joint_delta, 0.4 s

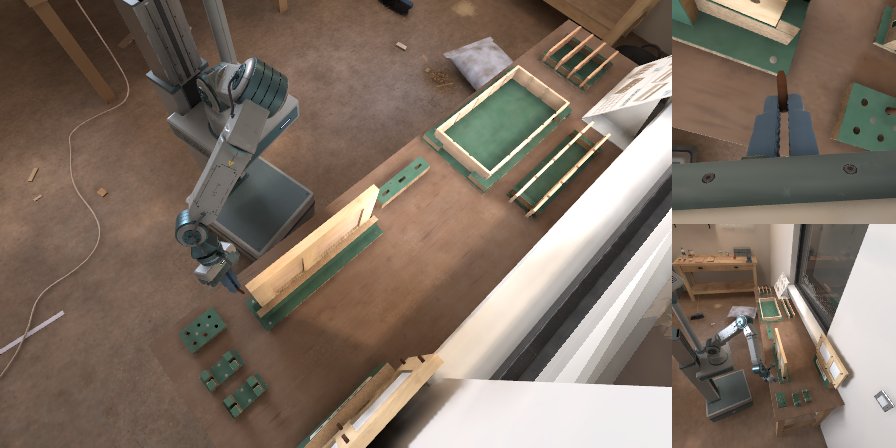R joints 12 46 -56 113 -89 -51 44, 443 -414 73, 49 -16 -86, 16 -95 27, 7. Torso joints 472. Base. Camera 755 -457 1041, -19 34 -92, 81 59 5

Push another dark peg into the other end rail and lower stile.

R521477545545603474551493 B500500500
